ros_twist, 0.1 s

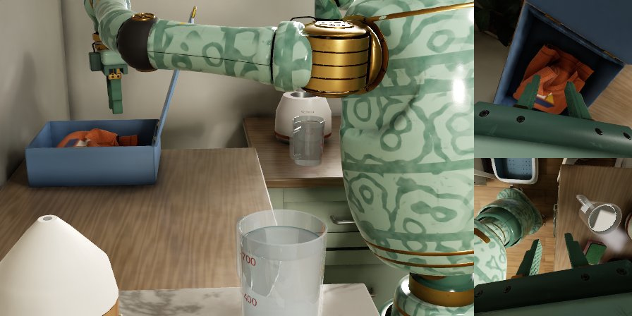R 373 -99 149, 0 0 -100, 91 -42 0, 40. L 632 278 134, -3 -1 -100, -90 44 2, 42. Base. Camera -543 1049 460, 69 -66 -31, -69 -72 0

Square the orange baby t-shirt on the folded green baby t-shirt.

right_twist: {linear: {x: 0.000, y: 0.000, z: 0.000}, angular: {x: 0.00, y: 0.00, z: 0.00}}
right_gripper: {position: 0.040}
left_twist: {linear: {x: 0.018, y: -0.003, z: -0.002}, angular: {x: -0.04, y: -0.01, z: -0.66}}
left_gripper: {position: 0.042}
cmd_vel: {linear: {x: 0.000, y: 0.000}, angular: {z: 0.00}}
